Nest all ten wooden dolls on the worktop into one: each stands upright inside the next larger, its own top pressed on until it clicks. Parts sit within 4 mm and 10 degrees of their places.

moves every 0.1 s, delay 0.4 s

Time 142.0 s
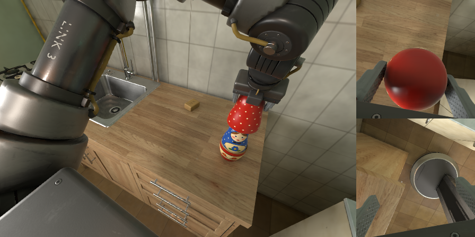C542 R590569265500600500515500401110e627491213 L556574345523587544589500454081e484492328 E531543

L500528499e510516506
L499519499e506512505
L500514499e505509503
L500509499e502506502
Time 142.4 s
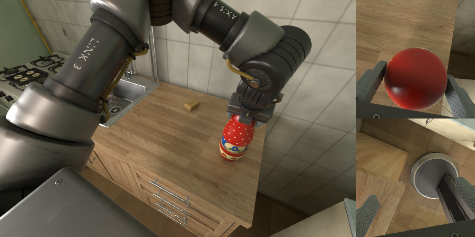C542 R590569265500600500515500401110e627490213 L555593345523587544589500454081e490502333 E531543

Le500502501
hold
L500502500499500500500
hold
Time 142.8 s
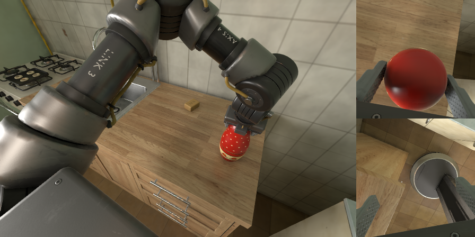C542 R590569265500600500515500401110e627491213 L555602345523587545589500454081e494508335 E531543

L499500500
L500496499
L500492499
L500488500
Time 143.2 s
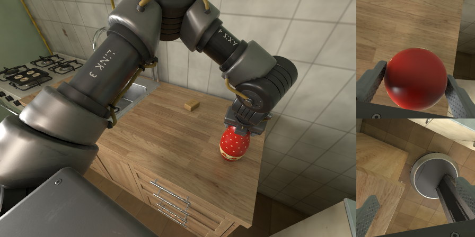C542 R590569265500600500515500401110e627491213 L556602346523586545589500454081e494508335 E531543

L499489500
L499493499
hold
L500498500
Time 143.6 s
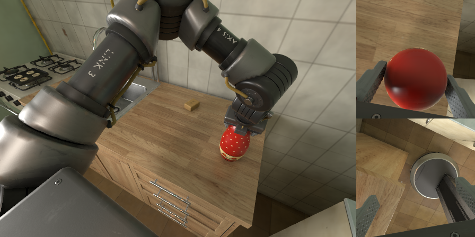C542 R590569265500600500515500401110e627490213 L555602345523587544589500453081e493507334 E531543

hold
hold
hold
L499492499
